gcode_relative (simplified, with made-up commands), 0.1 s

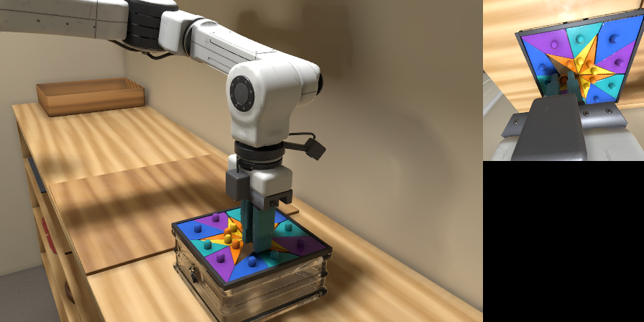R 732 -309 102, 0 0 -100, -1 100 0, 18. Base. Camera 422 -757 440, 49 79 -37, 85 -52 2

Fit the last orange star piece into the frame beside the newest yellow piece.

G91 G1 X0.0 Y0.0 Z0.0 A0.0 B0.0 C0.0 S21.8
